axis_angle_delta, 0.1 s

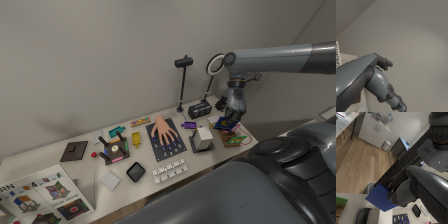R 291 -412 1102, -7 4 -100, -85 51 8, 0, tips 17 39 123, 24 54 124, 6 53 124, -13 42 57. L 370 431 1306, 84 -53 5, -53 -81 25, 96, tips 17 13 122, 29 -106 123, 6 -107 125, -18 -107 121. Base. Head -23 51. Camera 120 -31 1525, 58 -25 -78, -40 -92 0

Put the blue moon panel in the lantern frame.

right position: 0.4 5.7 -0.1; rotation: 0.16 -0.07 -0.98 5.6; thumb: 0.3 2.5 -1.2; index: -0.1 -1.4 -0.6; middle: 0.0 -1.1 -0.7; ring: 0.0 -0.1 0.1
left position: 0.0 0.0 0.0
base: 0.0 0.0 0.0
